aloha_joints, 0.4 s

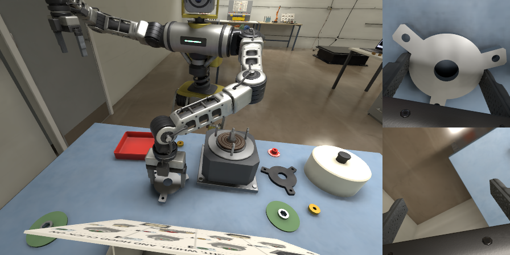R joints 132 80 -104 103 -76 115 -151, 351 -420 331, 0 0 -100, 7 100 0, 110. L joints 76 15 -94 57 83 -76 58, 551 99 19, 0 0 -100, -25 97 0, 91. Torso joints 397. Base. Camera 870 303 498, -76 -30 -57, -38 92 2
[1.329, 0.253, -1.644, 0.989, 1.447, -1.328, 1.011, 0.83, 2.298, 1.395, -1.809, 1.792, -1.333, 2.004, -2.634, 1.00, 0.397, 0.000, 0.000, 0.000]

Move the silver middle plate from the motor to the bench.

[1.320, 0.249, -1.645, 0.980, 1.441, -1.319, 1.007, 0.73, 2.297, 1.398, -1.810, 1.795, -1.334, 2.002, -2.634, 1.00, 0.398, 0.000, 0.000, 0.000]
